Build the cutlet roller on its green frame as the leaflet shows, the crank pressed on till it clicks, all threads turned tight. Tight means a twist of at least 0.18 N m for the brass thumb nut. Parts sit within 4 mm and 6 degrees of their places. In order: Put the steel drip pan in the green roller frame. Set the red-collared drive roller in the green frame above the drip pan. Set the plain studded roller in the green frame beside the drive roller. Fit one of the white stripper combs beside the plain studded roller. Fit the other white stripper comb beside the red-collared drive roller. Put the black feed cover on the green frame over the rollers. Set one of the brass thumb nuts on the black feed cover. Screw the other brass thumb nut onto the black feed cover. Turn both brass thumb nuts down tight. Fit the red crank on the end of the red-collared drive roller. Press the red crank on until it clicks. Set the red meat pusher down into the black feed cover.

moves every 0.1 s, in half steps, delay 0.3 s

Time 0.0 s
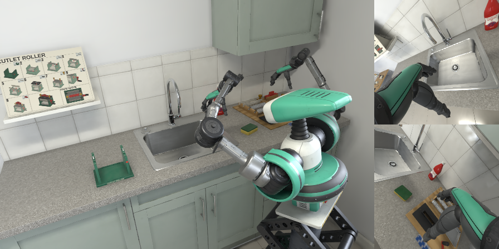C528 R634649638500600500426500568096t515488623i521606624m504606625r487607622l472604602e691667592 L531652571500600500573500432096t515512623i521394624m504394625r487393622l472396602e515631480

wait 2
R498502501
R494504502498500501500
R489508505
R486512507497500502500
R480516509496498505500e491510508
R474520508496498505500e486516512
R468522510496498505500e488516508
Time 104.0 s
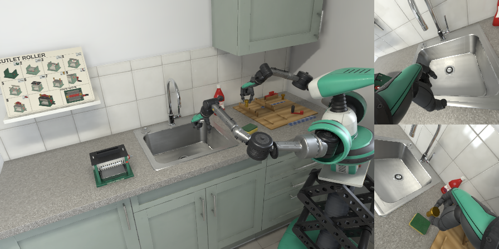C528 R579662622500600500427500568012t515528624i516566625m506545563r490543556l478542551e664646645 L514686586514599508574495432040t515491624i515415625m506456574r490460566l478461560e569660496

R494494480e499480488
Re502494499
hold
hold
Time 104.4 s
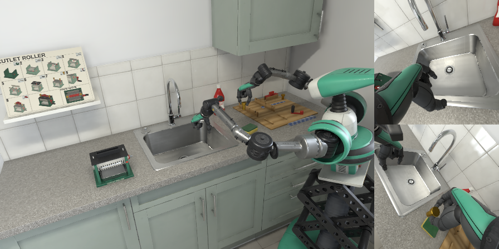C528 R573659608500600500421500561012t515528624i516566625m506545563r490543556l478542551e660641638 L514686586514599508574495432040t515491624i515415625m506456574r490460566l478461560e569661496

R500498500
hold
L499500498
hold
hold
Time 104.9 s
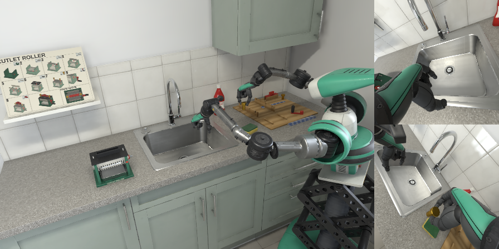C528 R573659609500600500421500561012t515528624i516566625m506545563r490543556l478542551e660641639 L514686586514599508574495432040t515491624i515415625m506456574r490460566l478461560e569661496

hold
B500500498
L502498499 B500501494
B500502487
B499503480
B499503472
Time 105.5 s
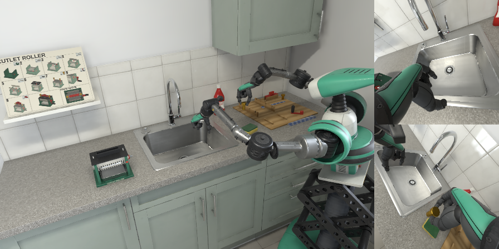C528 R574659609500600500421500561012t515528624i516566625m506545563r490543556l478542551e661641639 L514686586514599508573495432040t515491624i515415625m506456574r490460566l478461560e568661497

B499504465
B499505459
B499506453
B499506447
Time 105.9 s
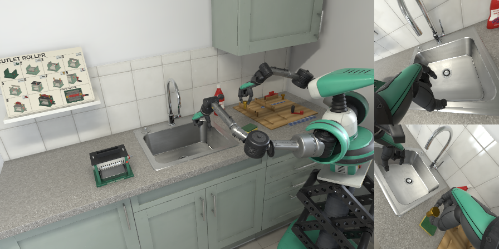C528 R578659615500600500425500566012t515528624i516566625m506545563r490543556l478542551e668641639 L517686596514599507569495427040t515491624i515415625m506456574r490460566l478461560e565661505

B498507441
B498508436
B498509431
B499509427
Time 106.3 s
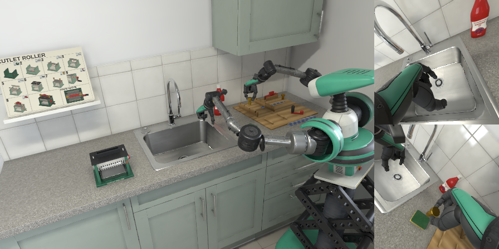C528 R588659628500600500435500576012t515528624i516566625m506545563r490543556l478542551e682641638 L525686618515599505558495418040t515491624i515415625m506456574r490460566l478461560e560661521

B498509423
B498510420
B498510417
B498510415
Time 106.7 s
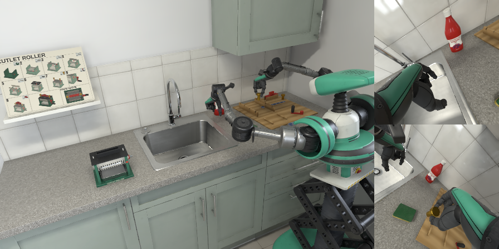C528 R607659642500600500452500588012t515528624i516566625m506545563r490543556l478542551e701641634 L543686645516599502540495408040t515491624i515415625m506456574r490460566l478461560e557661545

B498510413
B498511413
B498511413
B498511413
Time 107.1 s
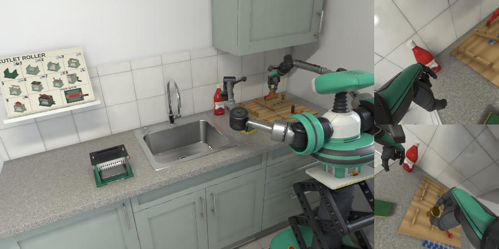C528 R632659655500600500475500597012t515529624i516566625m506545563r490543556l478542551e722641623 L571686673516599498516495401040t515491624i515415625m506456574r490460566l478461560e560661573

B498511413
B498511415
B498510418
B499509421
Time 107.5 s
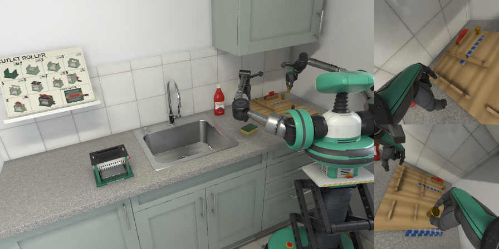C528 R661659661500600500500500600012t515528624i516566625m506545563r490543556l478542551e740641607 L607686694515599494491495401040t515491624i515415625m506456574r490460566l478461560e570661600

B499509423
B498509427
B498509431
B498508437
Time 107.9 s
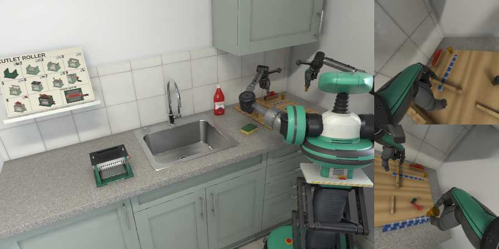C528 R689659660500600500524500597012t515528624i516566625m506545563r490543556l478542551e752641590 L644686705513599490467495406040t515491624i515415625m506456574r490460566l478461560e586661621

L499498498500500500500 B499507442
B499506447
B499506453
B499505459
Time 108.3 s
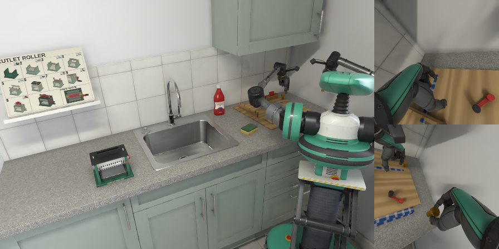C528 R710659654500600500543500590012t515528624i516566625m506545563r490543556l478542551e759641573 L675686707511599488449495414040t515491624i515415625m506456574r490460566l478461560e601661636

B499504466
B499503473
B499502481
B500501487
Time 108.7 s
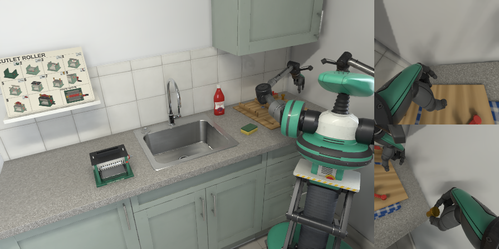C528 R725659647500600500554500584012t515528624i516566625m506545563r490543556l478542551e762641562 L697686705509599487438495421040t515491624i515415625m506456574r490460566l478461560e613661644

hold
hold
hold
hold
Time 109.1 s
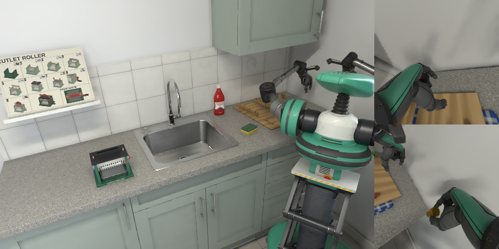C528 R730659644500600500559500581012t515528624i516566625m506545563r490543556l478542551e762641558 L705686703508599486434495425040t515491624i515415625m506456574r490460566l478461560e617661646

hold
hold
L485506520501492502500t500497500i500502500
L469512543502482503500t500495500i500505500
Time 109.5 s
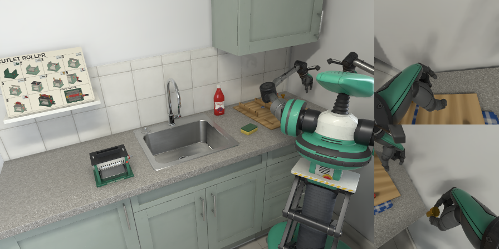C528 R730659644500600500559500581012t515528624i516566625m506545563r490543556l478542551e762641558 L705686703508599486434495425040t515491624i515415625m506456574r490460566l478461560e617661646

L458518563503474505500t500499500i500501500
Rt502513496 L452522572506470505500t500495500i500504500m500500499l500500499
L449524577507470507500t500499500i500502500m499500500l501500500
L449522577507470507500t500498500i500503500m500500499
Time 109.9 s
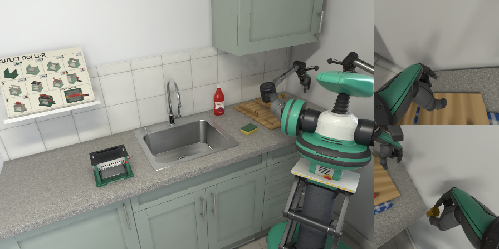C528 R730659644500600500559500581012t515528624i516566625m506545563r490543556l478542551e762641558 L701687709508599488441495419036t515488624i515418625m506456574r490460566l478461560e618661646

L449520577507468507500t500493499i500508499m500500498r500500498l500500499
L449522577507468507500t500499500i499500500m500500501r500500501l500499500e531494503
L450522576507468507500t500501500i500498500m500500501r500500501l500500501
L452518575507470507500l500500501
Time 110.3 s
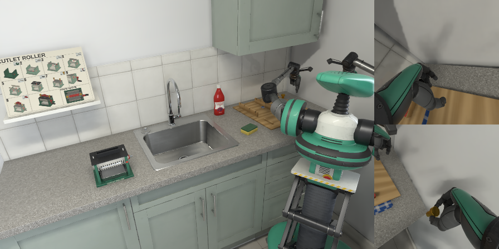C528 R730659644500600500559500581011t516529624i516566625m506545563r490543556l478542551e762641558 L690693726505600493460496408032t515486624i515421625m506456574r490460566l479461559e621662646

L462516561506476505500
L472512544505482504500
L486506522502490503500
L496500508
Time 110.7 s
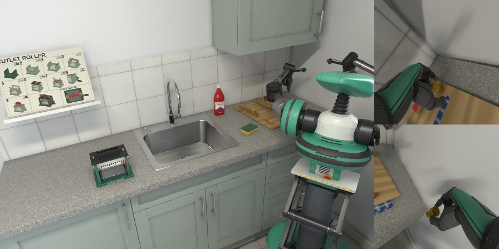C528 R730659644500600500559500581011t516529624i516566625m506545563r490543556l478542551e762641558 L680697742501600498482498402032t515486624i515421625m506456574r490460566l479461560e632661647

hold
hold
hold
hold
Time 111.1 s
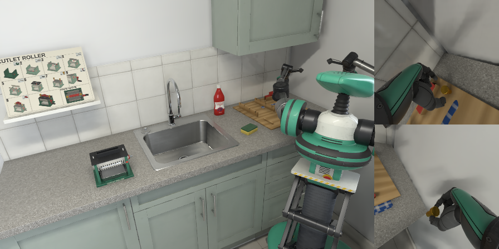C528 R730659644500600500559500581011t516529624i516566625m506545563r490543556l478542551e762641558 L677699746500600499488499401032t515486624i515420625m506456574r490460566l479461560e637661646

L502498499
Rt500512497
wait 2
L498522501t500494500i500505500
L497542502
L497548502i500505500
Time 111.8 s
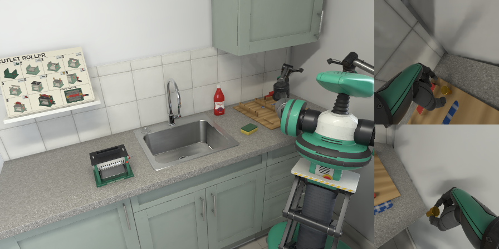C528 R730659644500600500559500581011t516529624i516566625m506545563r490543556l478542551e762641558 L677698746500600499488499401032t515486624i515420625m506456574r490460566l479461560e637661646

L498540501499498498500t500496500i500505500
L500528500t500497500i500505500
L499518498500500500500t500497500i500505500
L500508500t500496500i500505500
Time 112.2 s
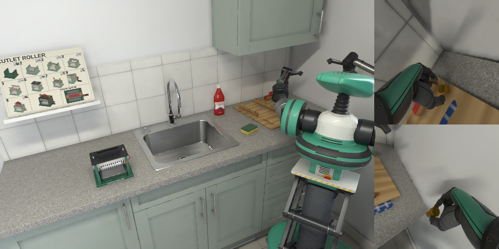C528 R730659644500600500559500581011t516529624i516566625m506545563r490543556l478542551e762641558 L677706746500600499488499401024t515481624i515425625m506456574r490460566l479461560e636665647

Li500505500
Lt500496500i500505500
Lt500496500i500505500
Lt500496500i500505500
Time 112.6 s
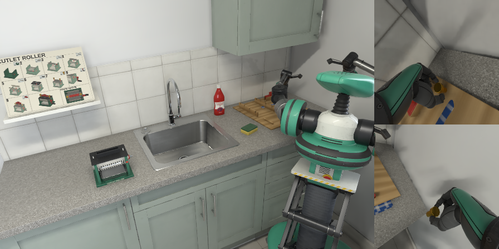C528 R730659644500600500559500581011t516529624i516566625m506545563r490543556l478542551e762641558 L677710747500600499488499401018t515477624i516431625m506456574r490460566l479461560e636666647

L499498498t500498499i500503499
Lt500493498i501507498m500500498r500500498l500500499
Lt500488497i501511496m500500497r500500497l501500497
Lt501487497i502512496m500500497
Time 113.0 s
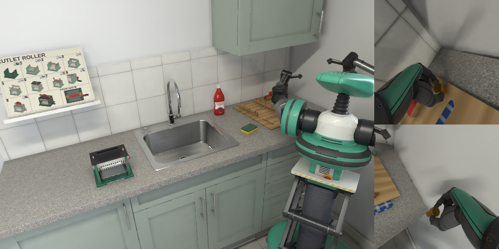C528 R730659644500600500559500581011t516529624i516566625m506545563r490543556l478542551e762641558 L677710746500600499488499401013t516474625i515435626m506456574r490460566l479461560e636666647

Lt501487497m500500497r500500497l501499497
R499498498500498500500 L501494497m500500497r500500497l501500497
R496500498500488500500 L501474480m500500497r500500497
R493500497500478500500 L499454460m500500497r500500497l500500498
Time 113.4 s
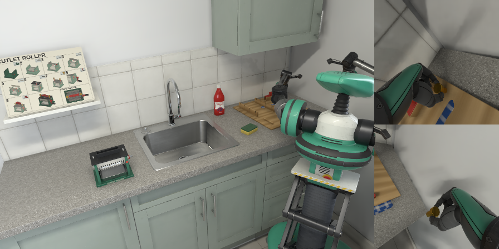C528 R730659644500600500559500581011t516529624i516566625m506545563r490543556l478542551e762641558 L677710746500600499488499401012t515474624i516437625m506456571r490460564l479461557e635666647

R491500497500470500500 L494442431e401476498
R489500498500464500500 L493438410500502500500m500500497r500499497l500500498e394474488
R489502498500462500500 L493440398
R489504498500462500500 L493440398497502499500m500500497l500499498
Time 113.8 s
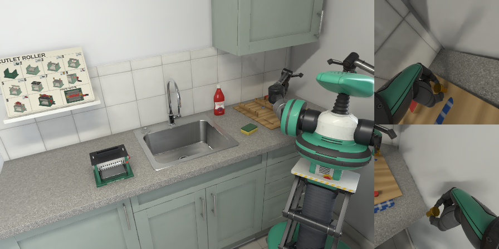C528 R729660644500600500550500587011t516529624i516566625m506545563r490543556l478542551e764642557 L677704741500600499488499401012t515473624i516436625m506456568r491460560l479461554e622664647

R489502498500462500500 L495440401497502499500r499499499
R490502500501460502500 L497440400
R489502498501460502500 L495440399498502501500t502487497m500499498r499499499l500499499
R489502498500462500500 L494438400498504501500
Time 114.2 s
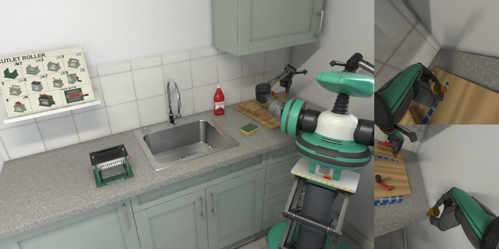C528 R727660644500600500524500597011t516529624i516566625m506545563r490543556l478542551e767646556 L675692721500600500487500401012t515473624i516436625m506456564r491459557l479460552e605660643

R489500498500462500500 L494438400
R489502498500462500500e504512499 L495438401r500498499e476480483
R490502500500462500500e503512501 L495440401497502499500
R490502500500462500500e499514506 L494442404
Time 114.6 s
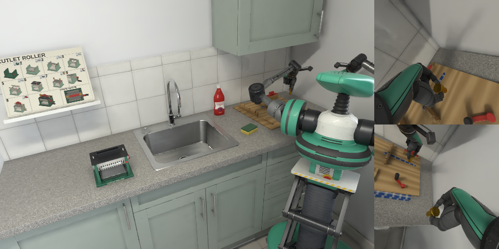C528 R725661644500600500496500600011t516529624i516566625m506545563r490543556l478542551e769650556 L674679700500600500485500401012t516473624i516436625m506455562r490458556l478459551e596659639

R489502498500462500500e497516509 L495452419497502502500
R489502498500462500500e496512508 L497462439
R490502500500462500500 L499478467
R490500500500464500500 L501490487
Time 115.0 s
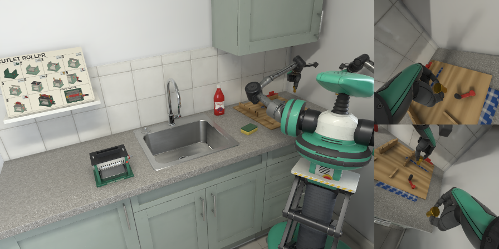C528 R723662644500600500468501595011t516529624i516566625m506545563r490543556l478542551e769653557 L673668681501600500484500401012t516473624i516436625m506455562r490457556l478459551e593655637

R490502500500470500500 L501498497
R493500500501476502500
hold
R499498498500496500500
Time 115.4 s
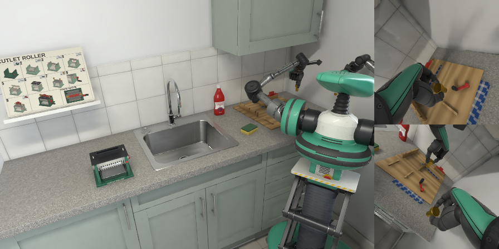C528 R720662644501600500444501583011t516529624i516566625m506545563r490543556l478542551e767655560 L673664674500600499484499401012t516473624i516436625m506455562r490457556l478459551e593654637

hold
hold
hold
B498502503
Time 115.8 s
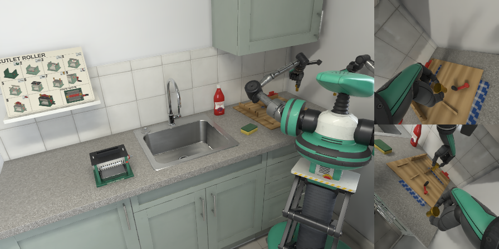C528 R720662644500600500437500578011t516529624i516566625m506545563r490543556l478542551e766655560 L673664674500600499484499401012t516473624i516436625m506455562r490457556l478459551e593654637

B494506508
B488511515
B483516521
B478520526
B475523531
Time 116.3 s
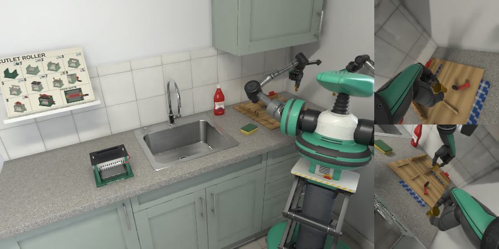C528 R717663645500600500436500577011t516529624i516566625m506545563r490543556l478542551e762655562 L670664674499600499485499401012t516473624i516436625m506455562r490457556l478459551e588653635

B471526536
B467529541
B464531544
B462533547
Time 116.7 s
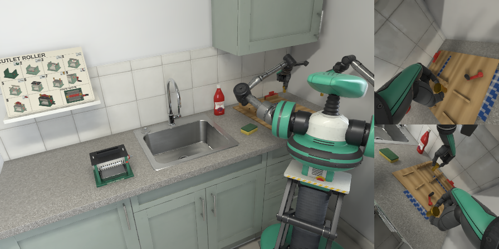C528 R694662646500600500430500571011t516529624i516566625m506545563r490543556l478542551e745655568 L644664672500600499493499400012t516473624i516436625m506455562r490457556l478459551e565653625

B460535549
B459536550
B459536551
B459536551
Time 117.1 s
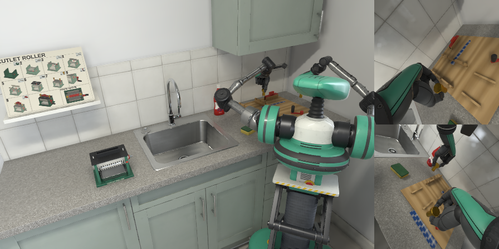C528 R658662644500600500421500562011t516529624i516566625m506545563r490543556l478542551e719655573 L606664663500600499507499400012t516473624i516436625m506455562r490457556l478459551e533653605

Rt499512497i501487497 B460536550
B461535548
B463533546
B465530542
